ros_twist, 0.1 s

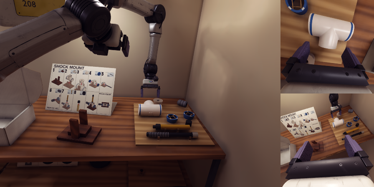R 295 78 458, -44 72 -53, 85 52 0, 94. L 148 520 112, 33 -33 -89, -71 -70 0, 94. Base. Camera 719 -272 539, -59 71 -39, 75 65 6

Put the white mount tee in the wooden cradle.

right_twist: {linear: {x: 0.000, y: 0.000, z: 0.000}, angular: {x: 0.00, y: 0.00, z: 0.00}}
right_gripper: {position: 0.094}
left_twist: {linear: {x: -0.007, y: -0.001, z: -0.009}, angular: {x: 0.00, y: 0.00, z: 0.00}}
left_gripper: {position: 0.094}
cmd_vel: {linear: {x: 0.000, y: 0.000}, angular: {z: 0.00}}
